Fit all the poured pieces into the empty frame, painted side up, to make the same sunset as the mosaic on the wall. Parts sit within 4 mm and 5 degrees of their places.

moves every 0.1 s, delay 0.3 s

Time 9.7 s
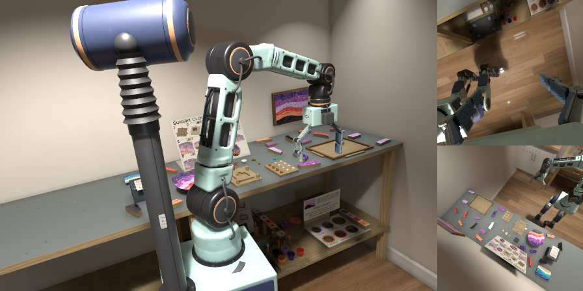C519 R578594483501600501596499530138e507506433

hold
R500497500
R500490500e500491500
R500482500e500482500
R500479500e500478500
R500482500e500479500
R500488500e500485500
R500495500
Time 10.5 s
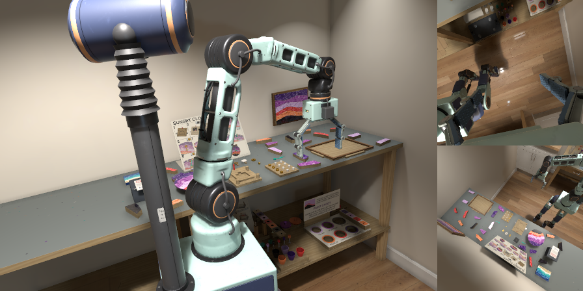C519 R578589483501600501596499530138e507502433

hold
hold
hold
hold
hold
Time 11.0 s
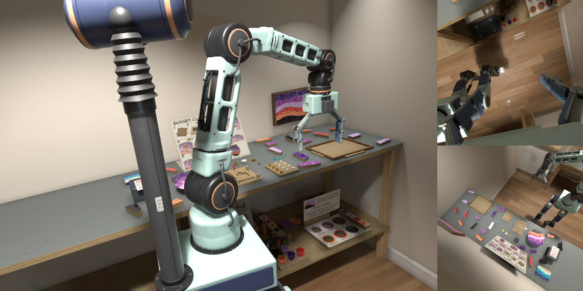C519 R578584483500600500596499530138e507496433

B501498500
B502495501
B503491501
B504488502
B506486502
B507483502
B508481503
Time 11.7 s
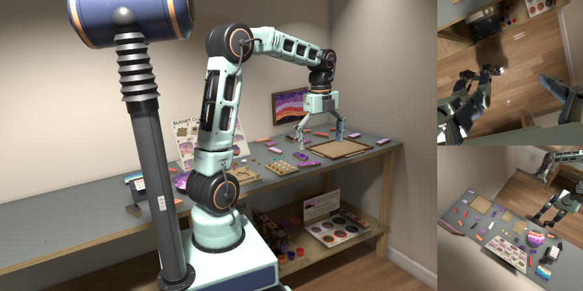C519 R579584484501600501595499530138e508496435

B508478503
B509476503
B511473504
B512470505
B512469504
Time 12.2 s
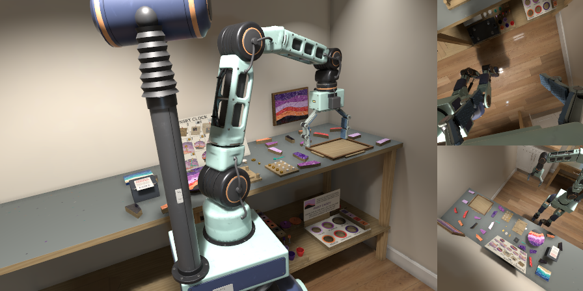C519 R586584492501600501595499531138e516496441

B513468504
B514466505
B514464505
B514463505
B515462506
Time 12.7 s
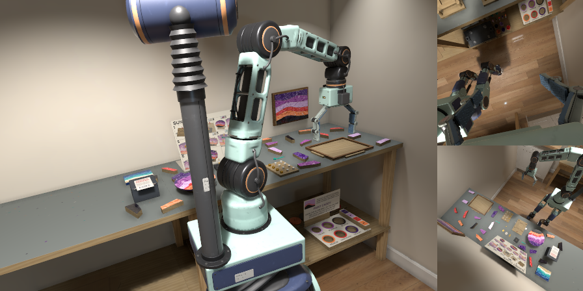C519 R599584504501600501595499532138e529496453

B515462506
B515461505
B515461505
B516460506
B516461506
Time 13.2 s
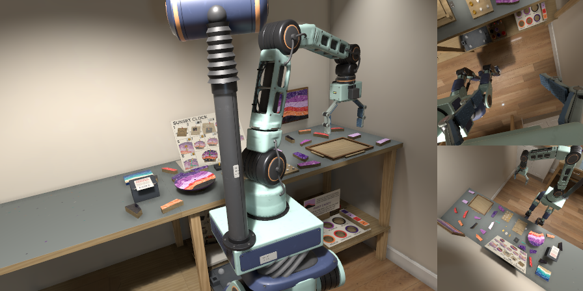C519 R614584520501600501594499534138e545496467

B516461506
B515461505
B514462505
B514463505
B514465505
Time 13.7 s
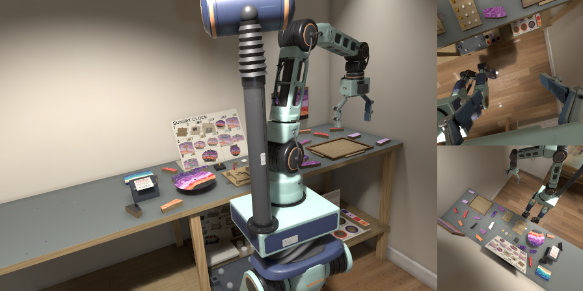C519 R629584537501600501593499536138e562496483

B514467505
B513468505
B512470504
B511472504
B510474504
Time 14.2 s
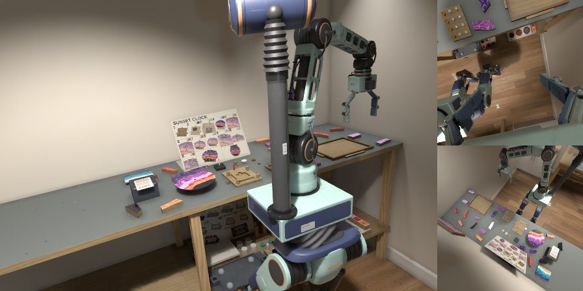C519 R643584553500600501593499538138e577496497

B509476504
B508479503
B507482502
B506485502
B505487502
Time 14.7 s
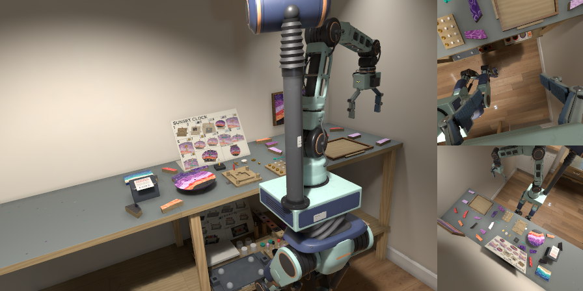C519 R654584565500600500592499539138e589496509

B504490501
B503493501
B502496501
hold
hold
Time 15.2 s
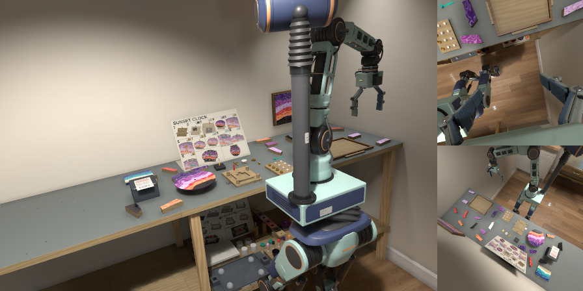C519 R659584572500600500592499540138e595496515

R488503503500501500460
R474506506500503500460
R458510510501505499460
R448512512501508499460
R442513513501510499460
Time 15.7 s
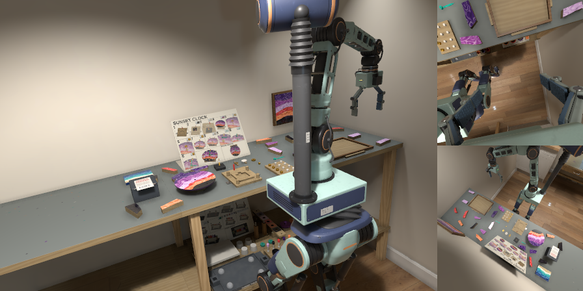C519 R658585573500600501592500539136e594496515

R441514515501511500460
R441514514501512500464
R441515514502512500500
R441515514502513500500
R442514514502514500500
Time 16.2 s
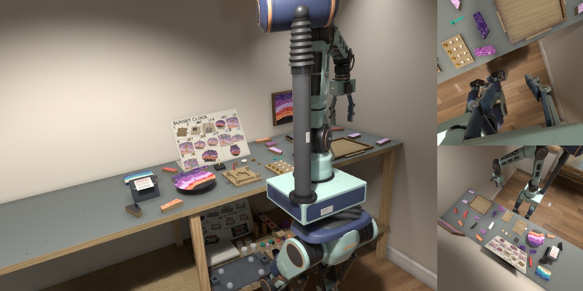C519 R630591579502600502597497525071e584493508

R442514514502514500500
R442514514502515500500
R440514515503516501500
R441515515503515501500
R442514514503515501500
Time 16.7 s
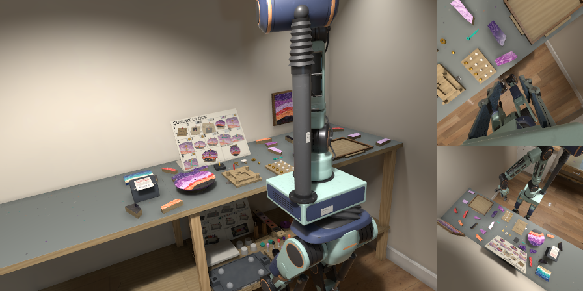C519 R598599586505600505600495500050e578493505

R441514515503516501500
R440514515503517501500
R441515515503516501500
R442514514503516501500
R441514515503516501500e489511536
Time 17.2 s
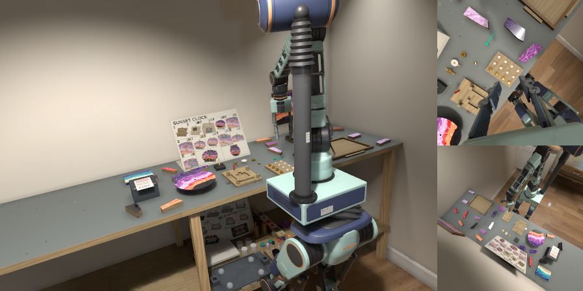C519 R565607593506599508596496471050e577494513

R440514515504516501500e485514536
R441515515504515501500
R441515514504515501500
R441515515504515501500
R442514515504514502500
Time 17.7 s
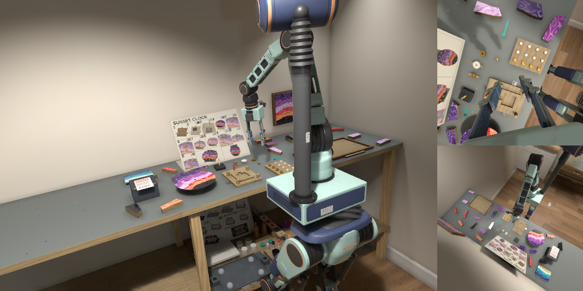C519 R533615600509599510583498444050e570499532

R442514515503513502500
R441514515503513502500
R441515515504513501500
R442514515504512501500
R441515515503511501500e459542515
